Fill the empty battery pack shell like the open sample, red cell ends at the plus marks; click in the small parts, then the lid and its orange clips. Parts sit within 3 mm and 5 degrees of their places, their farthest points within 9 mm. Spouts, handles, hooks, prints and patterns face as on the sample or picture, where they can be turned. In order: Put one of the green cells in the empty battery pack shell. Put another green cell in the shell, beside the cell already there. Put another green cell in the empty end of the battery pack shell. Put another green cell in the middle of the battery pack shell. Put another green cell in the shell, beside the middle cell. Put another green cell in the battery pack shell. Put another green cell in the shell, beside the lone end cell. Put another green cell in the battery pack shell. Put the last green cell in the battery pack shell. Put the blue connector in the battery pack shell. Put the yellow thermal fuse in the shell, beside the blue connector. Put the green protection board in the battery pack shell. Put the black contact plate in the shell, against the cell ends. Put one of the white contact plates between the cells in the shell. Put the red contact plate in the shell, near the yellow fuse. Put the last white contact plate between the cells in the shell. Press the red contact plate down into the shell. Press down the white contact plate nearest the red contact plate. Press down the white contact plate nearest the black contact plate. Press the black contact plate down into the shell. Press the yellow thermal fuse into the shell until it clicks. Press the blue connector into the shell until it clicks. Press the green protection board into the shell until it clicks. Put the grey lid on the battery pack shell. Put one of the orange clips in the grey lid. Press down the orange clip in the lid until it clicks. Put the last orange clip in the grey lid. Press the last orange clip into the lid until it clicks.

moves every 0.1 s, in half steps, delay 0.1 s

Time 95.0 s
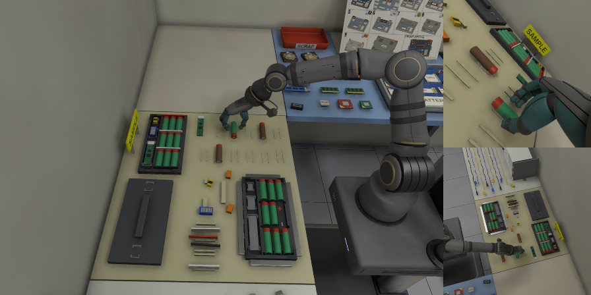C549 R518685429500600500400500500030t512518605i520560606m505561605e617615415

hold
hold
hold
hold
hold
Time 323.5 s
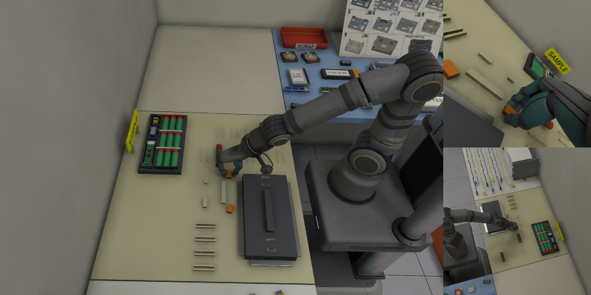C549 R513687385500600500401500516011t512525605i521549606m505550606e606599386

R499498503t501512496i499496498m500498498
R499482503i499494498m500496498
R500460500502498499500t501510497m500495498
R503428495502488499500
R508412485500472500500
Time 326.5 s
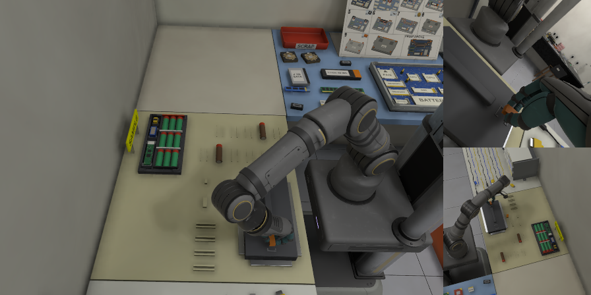C549 R538675330500600500600500499010t513527605i521549606m505550605e572613374

hold
hold
hold
R501500502
hold
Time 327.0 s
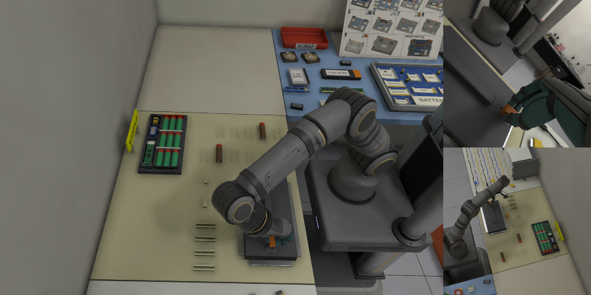C549 R538675330500600500600500500010t513527605i521549606m505550605e572613373

hold
hold
R501508502501506496500
R503516501502512493500
R503522501502512493500
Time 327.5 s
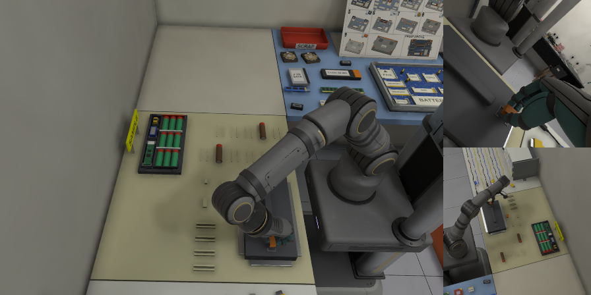C549 R538676330501600500600499498010t513527605i521549606m505550605e572613373

R501522502501508496500
R500514500
hold
R501502502
hold
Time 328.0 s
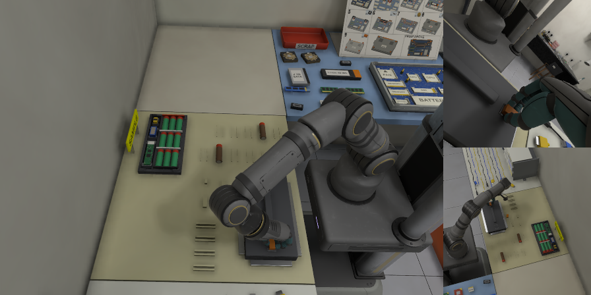C549 R538679330504600501600496494010t513527605i521549606m505550605e571614373

hold
hold
hold
hold
Rt501506498i499496499m500498499
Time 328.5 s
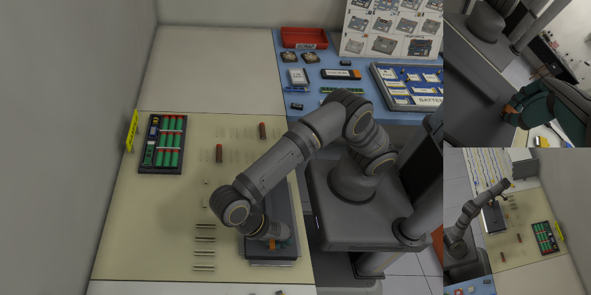C549 R538679330504600501600496494010t513527605i520549606m505550605e571614373

Rt500501500i500499500m500499500
Rt500499500i500501500m500501500
Rt500499500i500502500m500502500
Rt500498500i500502500m500503500
Rt500498500i500503500m500503500
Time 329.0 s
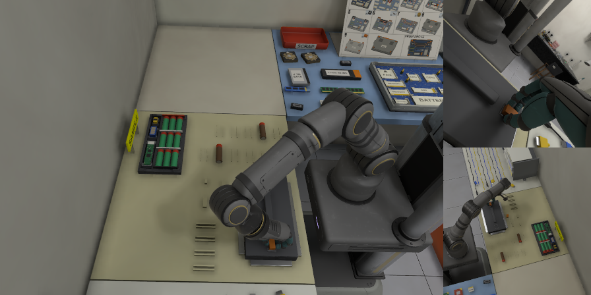C549 R539680330504600501600496494013t513525605i521550606m506551605e571614374

Rt500494500i500508500m500506500
Rt500497500
Ri499505499m500503500
Ri499501499
hold
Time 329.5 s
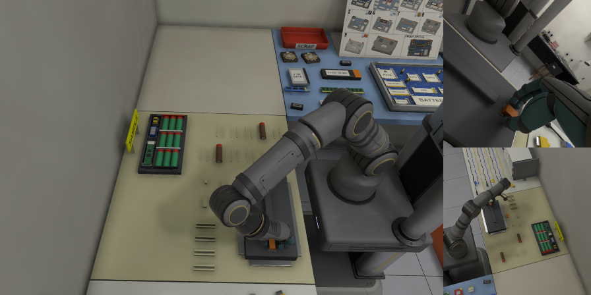C549 R539680330504600501600496494024t512521605i520558606m506557605e571614374

hold
R500492500
R501476502
R508464499497496499500
R521466499497492497500
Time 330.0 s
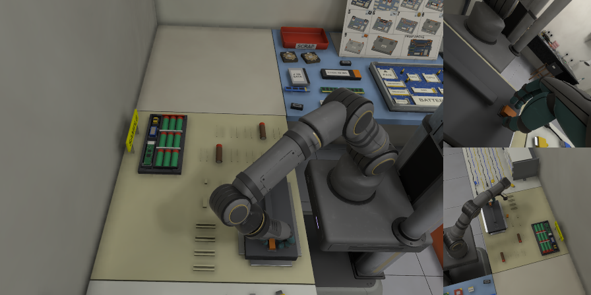C549 R539678330504600501600496494024t512521605i520557605m506557605e571614374

R527476498497488497500
R523488499
hold
hold
hold
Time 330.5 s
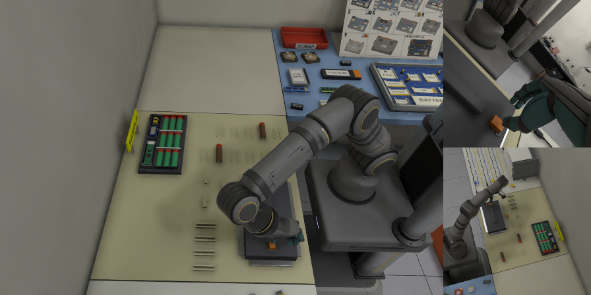C549 R543674329505600500600495499024t512521605i520557605m506557605e573612374

hold
hold
hold
hold
hold
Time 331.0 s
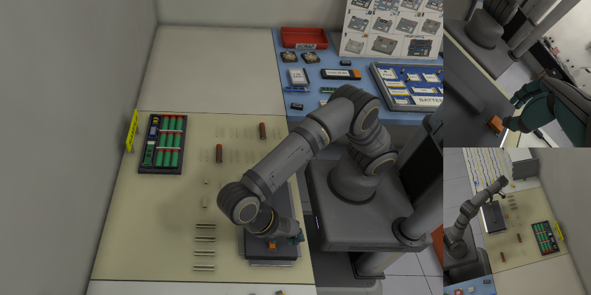C549 R543674329505600500600495499024t512521605i520557605m506557605e573612374

hold
R501508502
R501516502
R501524502
R500526500
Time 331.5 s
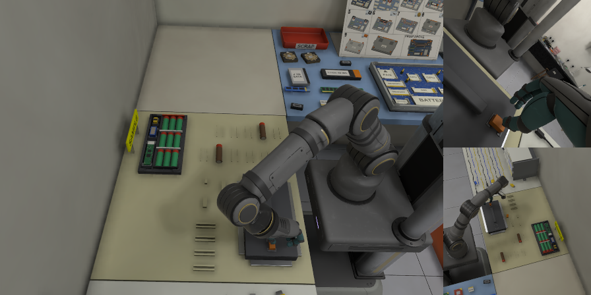C549 R543676329505600500600495499024t512521605i520557605m506557605e573612374

R498526501
R498524501t500500499
R498524501
R500522500501500497500
hold
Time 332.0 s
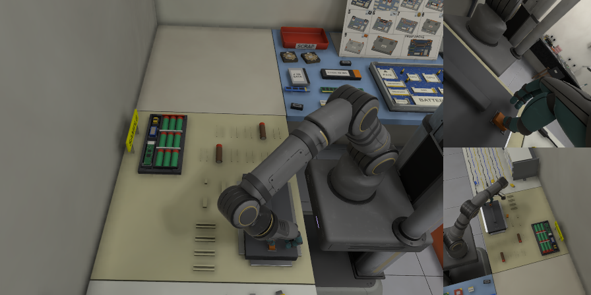C549 R542678329504600500600496499023t512522603i520557605m506557605e573612374

R501520502t500500501
R501520502
Rt500500502
hold
hold
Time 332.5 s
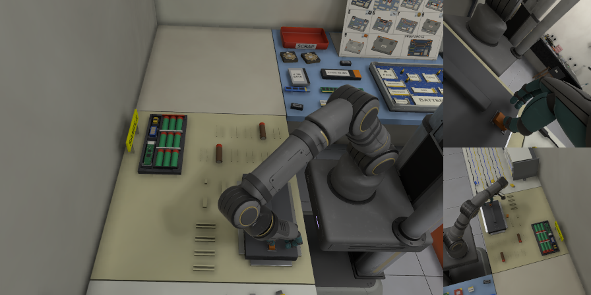C549 R542678329503600500600497499023t512522604i520557605m506557605e573612374

Rt501499502
hold
R500516500t501500500m500499500
R500502500t500501500i500499500
R490486509500502494500
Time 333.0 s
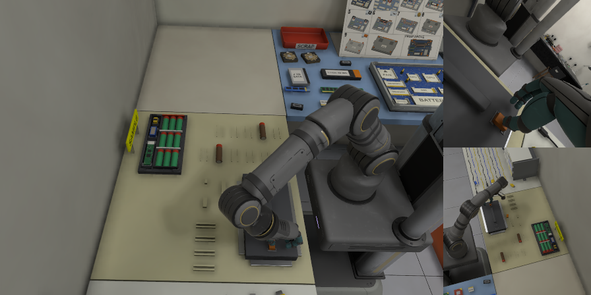C549 R542677329503600500600497499023t513522605i520557605m506557605e573612374

R470470529499508496500t500501500
R442462555500516500500
R414470579501524502500
R395486598501530504500
R385496605501532504500
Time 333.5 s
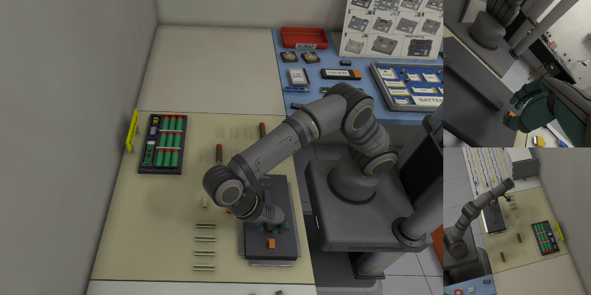C549 R533672338504600500599496490021t513523605i520556605m506556605e571613376

R389506604502532506500
R403522591502528506500
R426536571501522504500
R457544542
R481540519
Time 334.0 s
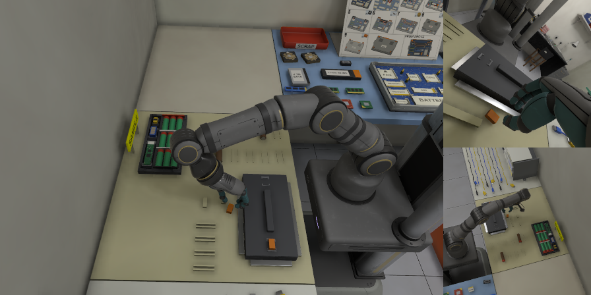C549 R513676356501600500596499470021t513523605i520556605m506556605e561620382

R496526506
R499512503501500502500
hold
R500500500
hold
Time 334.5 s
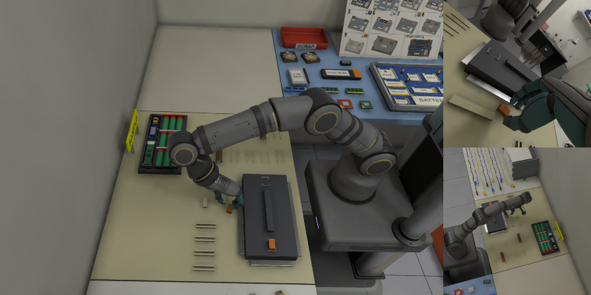C549 R511680357500600500595500469021t513523605i520556605m506556605e560622383

hold
hold
hold
hold
hold
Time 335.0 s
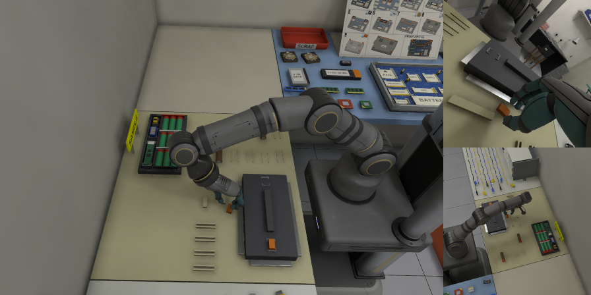C549 R512680357500600500595500469021t513523605i520556605m506556605e560622383

hold
hold
hold
R502500499499510498500t500499500
R503500497497522497500
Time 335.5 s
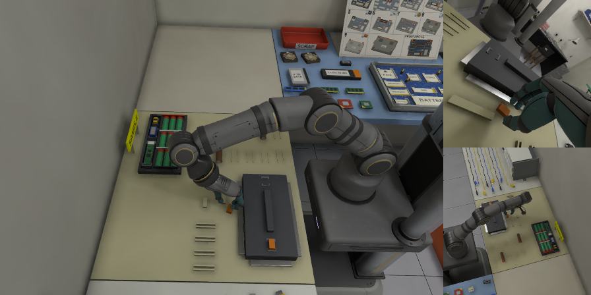C549 R512680357500600500595500469021t513523605i520556605m506556605e560622383

R505502496496534495500
R506502494496542493500
R506502494495546491500
R506502494493548492500
R506502494493550492500
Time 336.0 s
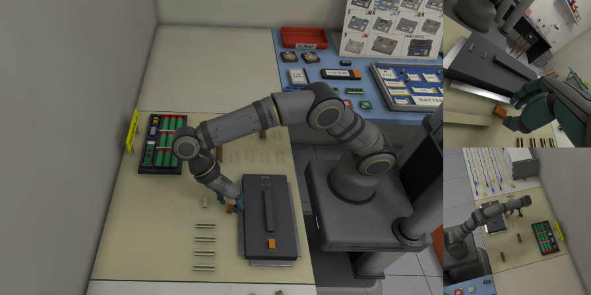C549 R513681356504600497584495446022t513522605i520556605m506556605e561620386

R508502493493550492500
R508502493493550492500
R508502493492548494500
R508504493492546494500
R509506495492542496500
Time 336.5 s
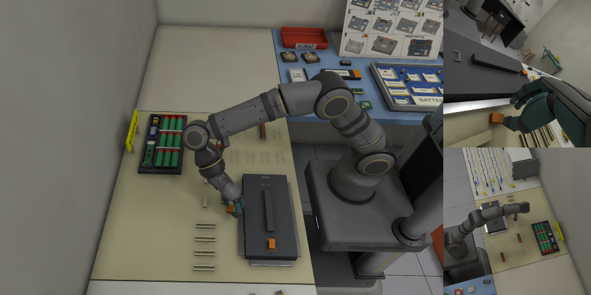C549 R515682353507599489558487419022t513522605i520556605m506556605e567615390

R505512496494530496500
R502516499
R500514500
hold
hold
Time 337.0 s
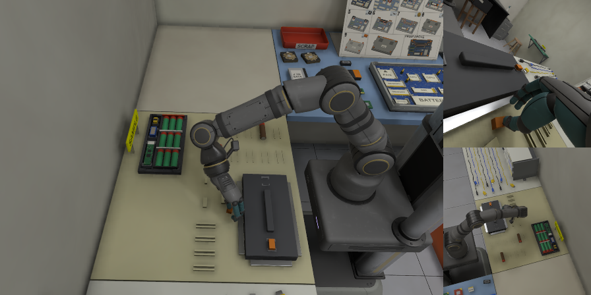C549 R515684353507599486546484413022t512522604i520556605m506556605e569613391

hold
hold
R491502499
R482502497
R475502495
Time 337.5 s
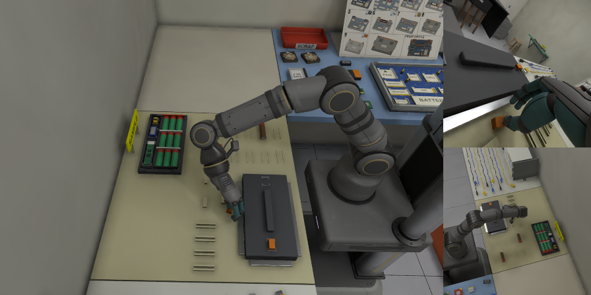C549 R515684353507599486546484413021t513522604i520556605m506556605e569613391

R475502495
R482502497
R491500499t500498500
R496494499
R498488501
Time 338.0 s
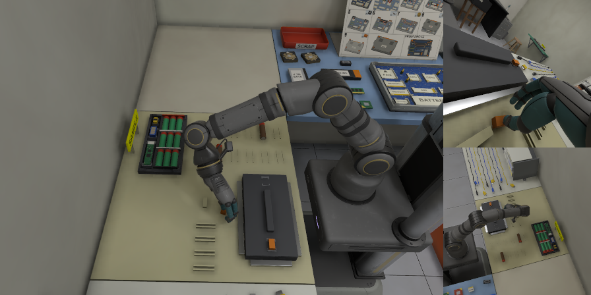C549 R511684352508599486546484413021t513523604i520556605m506556605e566616391

R498488501501490502500
R497490503503476503500
R494492506506458506500t500501500
R490494509509444508500
R489492512509436510500
